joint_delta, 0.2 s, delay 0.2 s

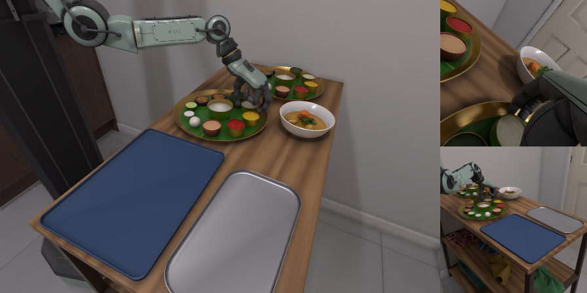R joints -52 20 73 -23 -63 42, 511 457 34, 0 1 -100, 96 27 0, 63, tips 20 15 148, 31 97 150, 8 97 150, -13 50 76. Torso joints 802. Base. Camera 874 -172 456, -46 60 -65, 77 63 4

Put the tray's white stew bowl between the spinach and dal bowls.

R504493572521446454501t500500500i500500500m500500500r499499503 B500500500
